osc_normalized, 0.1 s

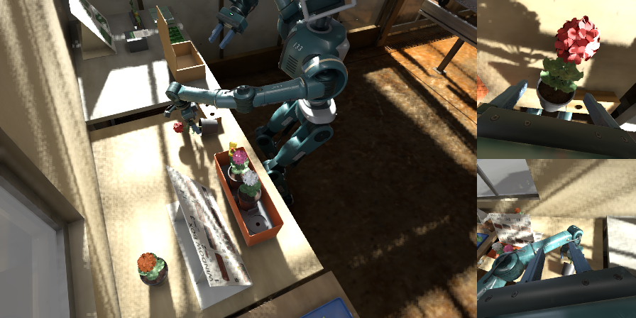R 446 68 461, 63 55 -55, 66 -75 0, 46. L 554 117 83, -35 -4 -94, 14 -99 -1, 110. Base. Camera 504 1056 1045, -11 -59 -80, -99 11 5

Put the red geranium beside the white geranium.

[0.000, 0.000, 0.000, 0.000, 0.000, 0.000, 0.16, -0.024, -0.002, -0.055, 0.000, 0.000, 0.000, -1.00, 0.000, 0.000, 0.000]
